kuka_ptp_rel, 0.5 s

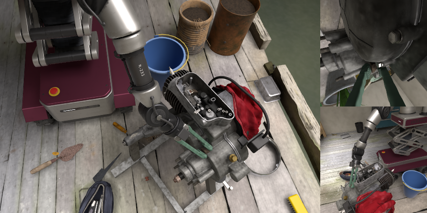R joints -33 97 -12 47 -67 -29 -96, 678 459 412, 36 64 -68, -59 72 36, 15. Torso joints 16. Camera 888 230 1204, -45 12 -88, 20 98 4

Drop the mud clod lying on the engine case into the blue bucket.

PTP_REL {A1 0.04, A2 -0.50, A3 -0.08, A4 0.53, A5 -0.10, A6 -0.16, A7 0.05}
GRIP(0.0)
